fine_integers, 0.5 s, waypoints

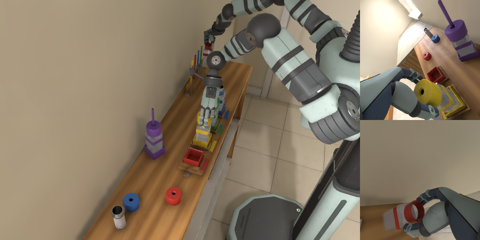R 602 -473 118, 1 1 -100, 65 -76 0, 53, tips 13 7 104, 20 72 106, 5 72 105, -8 34 56. L 442 95 154, 1 1 -100, 19 -98 0, 63, tips 12 -1 104, 20 -77 105, 5 -77 105, -8 -34 55. Base. Camera 245 875 875, 26 -69 -68, -93 -37 2
60175,-47306,11842,-29460,-10842,-126,5252,1257,677,10444,1982,7192,10561,544,7185,10547,-832,3398,5580,44214,9489,15425,-31221,-3071,-159,6329,1206,-94,10445,2032,-7700,10503,524,-7667,10491,-826,-3377,5536,0,0,0

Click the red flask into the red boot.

60252,-47324,11769,-29453,-10844,-116,5300,1271,666,10440,1995,7147,10561,543,7201,10550,-831,3400,5607,44286,9463,15380,-31221,-3014,-140,4452,1285,-1001,10445,2030,-6527,10502,520,-6715,10493,-824,-3382,5559,2,-1,-2
